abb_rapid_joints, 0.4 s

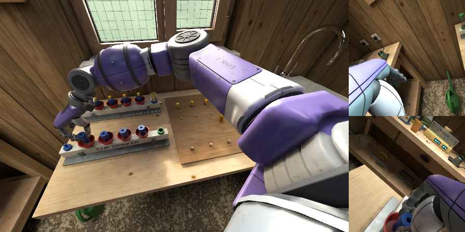R joints 121 27 -106 81 110 -42 -23, 576 -4 111, 0 0 -100, 38 92 0, 17, tips 16 29 124, 24 60 126, 7 63 125, -10 43 56. L joints 127 89 -63 121 91 -92 32, 400 361 341, 0 0 -100, -100 0 0, 96, tips 15 12 123, 21 -106 124, 4 -106 125, -13 -107 122. Torso joints 430. Base. Head -44 44. Camera 146 -57 476, 52 -50 -70, -69 -72 0
T_ROB_R: MoveAbsJ [120.5,27.1,-106.0,80.5,110.3,-42.0,-22.8], vmax, fine, tool0;
T_ROB_R: g_MoveTo 17.5;
T_ROB_R: Set_thumb [15.8,28.9,124.3];
T_ROB_R: Set_index [23.6,60.1,126.0];
T_ROB_R: Set_middle [6.9,62.5,125.4];
T_ROB_R: Set_ring [-9.8,42.8,55.9];
T_ROB_L: MoveAbsJ [127.3,88.9,-62.6,121.0,90.6,-91.7,32.1], vmax, fine, tool0;
T_ROB_L: g_MoveTo 96.0;
T_ROB_L: Set_thumb [15.1,12.0,123.1];
T_ROB_L: Set_index [21.1,-105.7,124.2];
T_ROB_L: Set_middle [4.0,-106.2,125.3];
T_ROB_L: Set_ring [-12.5,-106.9,121.5];
Set_torso [430.1];
Set_base [0.0,0.0,0.0];
Set_head [-43.8,44.0];

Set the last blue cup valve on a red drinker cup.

T_ROB_R: MoveAbsJ [119.5,27.0,-106.0,80.3,109.8,-41.4,-23.0], vmax, fine, tool0;
T_ROB_R: g_MoveTo 2.6;
T_ROB_R: Set_thumb [17.8,46.9,118.5];
T_ROB_R: Set_index [22.0,51.1,123.0];
T_ROB_R: Set_middle [6.3,53.7,121.6];
T_ROB_R: Set_ring [-9.8,42.4,56.0];
Set_base [0.1,0.1,0.0];
